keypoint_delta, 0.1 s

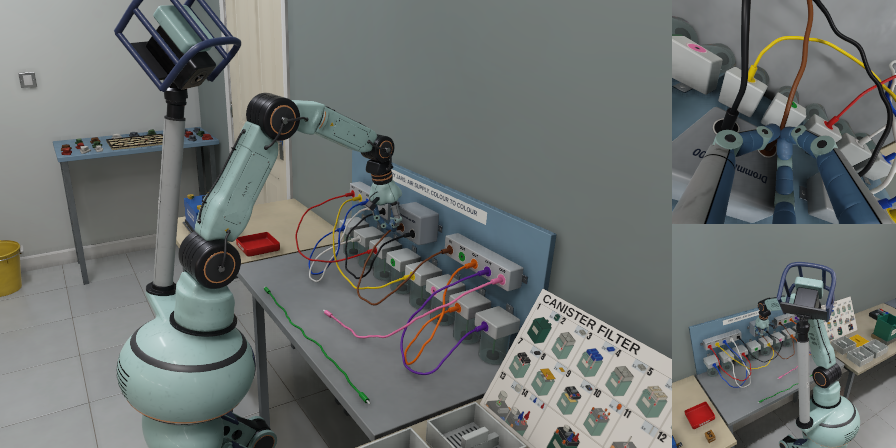R 164 635 1588, 20 98 10, -49 1 87, 0, tips 0 -13 146, 3 2 146, -4 3 143. Base. Camera 871, 0 37 93, 100 0 0

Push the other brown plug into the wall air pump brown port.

R501501501529498451474500549t500539467i457476440m537477454 B500500500
